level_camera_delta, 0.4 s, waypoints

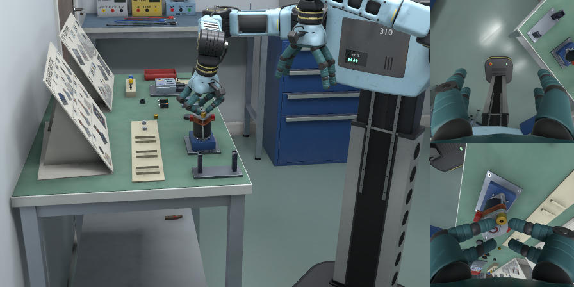R -38 545 1485, -15 97 21, -82 0 -58, 17, tips 19 -17 109, 19 16 109, -19 17 109, -19 -16 109. L 228 384 1310, 0 100 0, -80 0 60, 112, tips 19 66 131, 19 -66 131, -19 -66 131, -19 66 131. Base. Camera 657, 1 40 92, 100 -2 0

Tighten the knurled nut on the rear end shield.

R500500500500500500490t500505500i500495500m500495500r500505500 L500500500 B500500500
